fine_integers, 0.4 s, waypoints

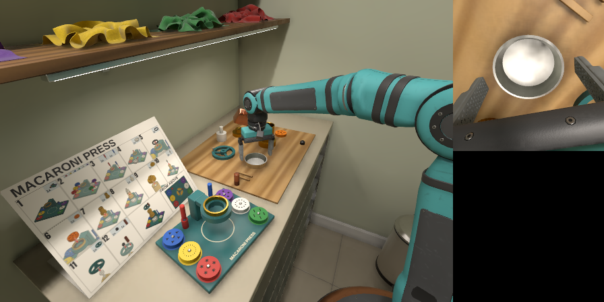R 608 -340 53, 0 0 -100, 75 66 0, 110. Camera 337 404 559, 41 -75 -52, -89 -46 -4
60796,-33995,5321,12935,28610,-4,11000

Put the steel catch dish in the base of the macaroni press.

60832,-34004,3739,12937,28612,-2,11000
